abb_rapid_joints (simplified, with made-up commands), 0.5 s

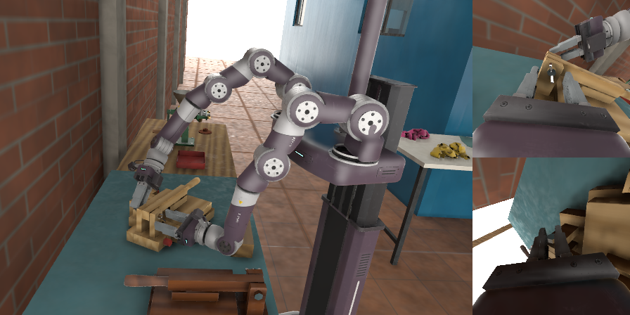R joints 8 60 53 34 -99 -39 -37, 596 -122 111, 41 57 -71, -47 -54 -70, 17. L joints -16 86 61 22 -26 -80 -162, 520 -45 96, 75 -66 0, -65 -73 22, 50. Torso joints 873. Base. Camera 676 906 683, -34 -87 -35, -94 32 10
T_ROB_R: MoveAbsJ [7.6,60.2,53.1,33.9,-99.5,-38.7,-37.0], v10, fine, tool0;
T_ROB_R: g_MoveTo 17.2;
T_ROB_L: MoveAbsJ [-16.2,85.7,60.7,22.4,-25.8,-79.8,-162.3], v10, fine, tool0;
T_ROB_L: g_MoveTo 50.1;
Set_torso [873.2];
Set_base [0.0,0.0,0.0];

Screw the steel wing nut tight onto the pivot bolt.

T_ROB_R: MoveAbsJ [7.6,60.2,53.1,33.9,-99.5,-38.7,-36.9], v10, fine, tool0;
T_ROB_R: g_MoveTo 0.2;
T_ROB_L: MoveAbsJ [-17.0,84.8,58.3,28.3,-25.1,-82.3,-112.8], v50, fine, tool0;
T_ROB_L: g_MoveTo 49.7;
Set_base [0.1,0.0,0.0];
